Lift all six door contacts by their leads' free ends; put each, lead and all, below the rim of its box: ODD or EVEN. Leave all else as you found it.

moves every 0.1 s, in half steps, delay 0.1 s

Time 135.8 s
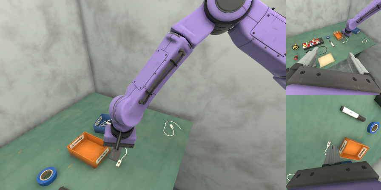C531 R476609330474596507404474490001e547498344 L509536237447552567583519552094e593508137

R493434511495540522500e537440463
R493434511493538521500e536442458
R492432512492538522500e537444447
R493430511492538522500e537446437
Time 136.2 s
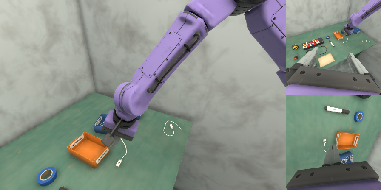C531 R475598331465593511408464511001e552487337 L509536237447552567583519552094e593508137

R494432512492538522500e539450430
R494430512490538523500e539456430
R493432513490538523500
R494434512490536523500
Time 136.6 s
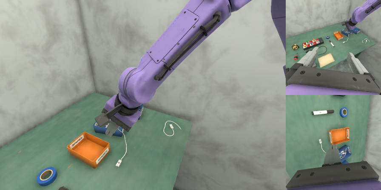C531 R473586333456588515418453534001e558479326 L509536237447552567583519552094e593508137

R495448509492528519500
R496462508494520515500e524484463
hold
hold
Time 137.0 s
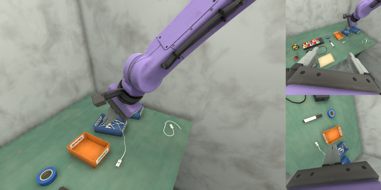C531 R472574336447583520435446553001e564474317 L509536237447552567583519552094e593508137

R500502500
hold
hold
hold
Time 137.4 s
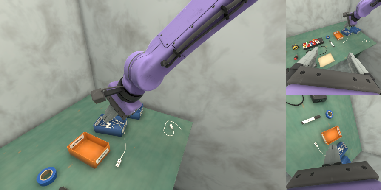C531 R472573336446582521437445554001e564474316 L509536237447552567583519552094e593508137

hold
hold
hold
hold
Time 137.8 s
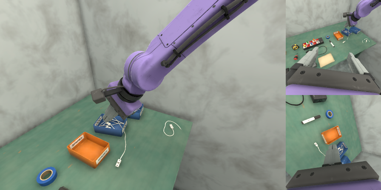C531 R472573336446582521437445554001e564474316 L509536237447552567583519552094e593508137

hold
R500500500
R500496500500502500500e505496491
R502486499498506501500
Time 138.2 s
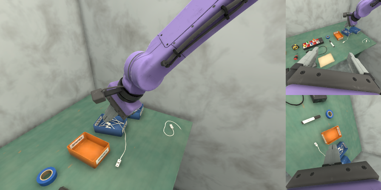C531 R472573336447582521436445554001e564474316 L509536237447552567583519552094e593508137

R502464499495512504500
R500438500493520508500e537482476
R499408506489528512500e549478466
R500388513487534513500e555480453
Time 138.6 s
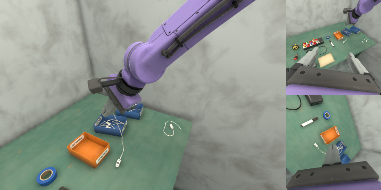C531 R472566336446581523443445561001e567472313 L509536237447552567583519552094e593508137

R501380527486536514500e552482456
R504384543486538514500e542488463
R505408557484538515500e528492475
R505436567484540515500e513500482
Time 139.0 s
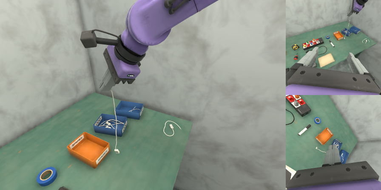C531 R473545341445579528463447576001e576469306 L509536237447552567583519552094e593508137

R506466580484538515500e498504491
R507486595487536516500e486506498
R509496611487534516500e479506512
R514500622488534517500e474506521
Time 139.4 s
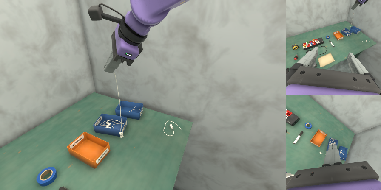C531 R474538355444576533486452587001e577469304 L509536237447552567583519552094e593508137

R514500630488534517500e471508531
R516500631488534517500e471508541
R516500631488534517500
R516500631487534518500
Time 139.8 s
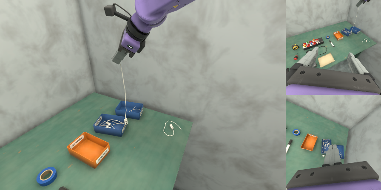C531 R475538375444574538506458591001e572471309 L509536237447552567583519552094e593508137

R516500631487534518500
R514502630487534518500e471516559
R506502619488534517500
R494504607489532519500
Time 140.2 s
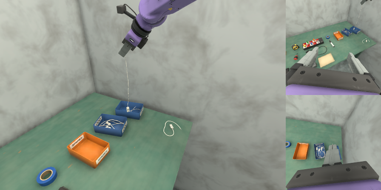C531 R478538398445572543529468590001e567473321 L509536237447552567583519552094e593508137

R482522589489530522500
R472546577490528523500
R463572566491520520500
R454584558494512518500
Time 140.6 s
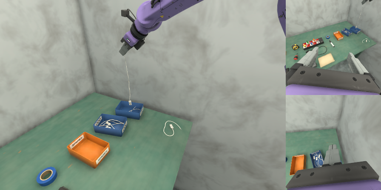C531 R475542416445568549550481584001e560478330 L509536237447552567583519552094e593508137

R443574541497506515500
R432552521497504513500
R421528507498504510500
R418516497498502510500
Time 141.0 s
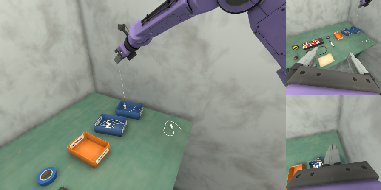C531 R465554424442565549556487582001e553488340 L509536238447552567583519552094e593508137

R433512493498502510500
R451516493
R463530496498500507500
R468542498499500506500
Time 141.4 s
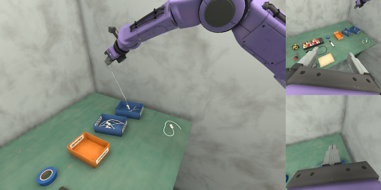C531 R454556423440563549557491581001e545497340 L509536237447552567583519552094e593508137

R472542497
R481530495
R492516493
R503504495
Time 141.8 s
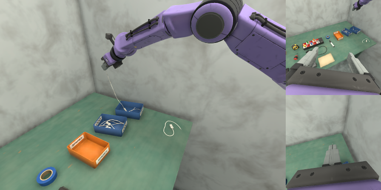C531 R450562423439562549558492581001e542503342 L509536237447552567583519552094e593508137

R507500497
hold
hold
hold
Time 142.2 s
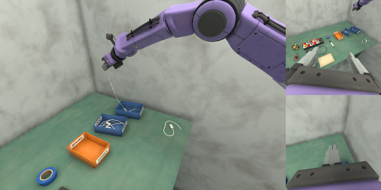C531 R450562422438561549558493581001e543502342 L509536237447552567583519552094e593508137

R502504499
R513506497500502500500
R529508492500504500500
R556516486500508500500
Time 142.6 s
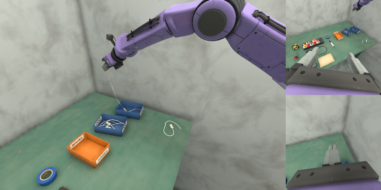C531 R451563422439562549558493581001e543501341 L509536237447552567583519552094e593508137

R581522479499510498500
R605532474499512498500
R619534469499514498500
R625538467499516498500
